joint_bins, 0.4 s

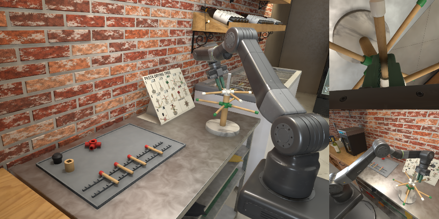R joints 36 63 35 -19 95 6, 520 -502 230, -37 -13 -92, -60 -72 34, 11. Torso joints 539. Base. Camera 18 759 577, 54 -76 -35, -81 -59 5

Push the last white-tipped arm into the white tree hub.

128 125 135 128 125 129 59 128 128 128 128
